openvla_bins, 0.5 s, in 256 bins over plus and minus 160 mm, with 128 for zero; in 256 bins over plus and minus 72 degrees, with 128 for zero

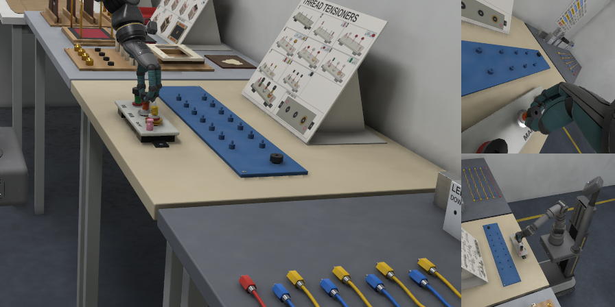R -178 -123 1622, -9 94 32, 58 31 -75, 18, tips 14 23 104, 20 53 105, 5 54 105. Base. Camera 470, 8 -95 -31

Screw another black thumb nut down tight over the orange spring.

128 127 128 119 226 160 9 128 128 128 128 128 128 128 128 128 128 128 128
